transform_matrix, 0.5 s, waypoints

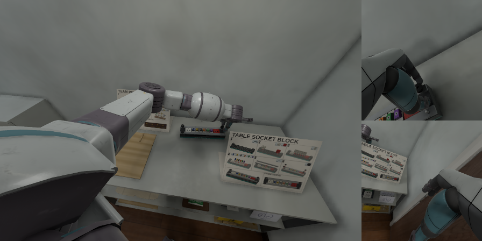R 151 -498 589, 0 0 -100, 100 0 0, 119, tips 21 -14 152, 30 130 154, 6 130 154. L 799 121 75, -3 -1 -100, -86 -51 3, 20, tips 21 -32 153, 22 -90 155, 8 -55 90. Base. Head 34 44. Camera 125 47 730, 59 40 -70, 56 -83 0
right matrix: 0.001 1.000 -0.002 0.151 1.000 -0.001 -0.002 -0.498 -0.002 -0.002 -1.000 0.589; gripper: 0.119; thumb: 0.021 -0.014 0.152; index: 0.030 0.130 0.154; middle: 0.006 0.130 0.154
left matrix: 0.509 -0.860 -0.031 0.799 -0.861 -0.509 -0.014 0.121 -0.004 0.034 -0.999 0.075; gripper: 0.020; thumb: 0.021 -0.032 0.153; index: 0.022 -0.090 0.155; middle: 0.008 -0.055 0.090
base: 0.000 0.000 0.000
head: 0.598 0.772

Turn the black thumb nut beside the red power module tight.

right matrix: 0.000 1.000 -0.001 0.151 1.000 0.000 -0.001 -0.498 -0.001 -0.001 -1.000 0.588; middle: 0.006 0.130 0.155
left matrix: 0.506 -0.862 -0.029 0.760 -0.862 -0.506 -0.014 0.127 -0.002 0.032 -0.999 0.075; gripper: 0.015; thumb: 0.022 -0.032 0.153; index: 0.023 -0.081 0.155; middle: 0.009 -0.055 0.092
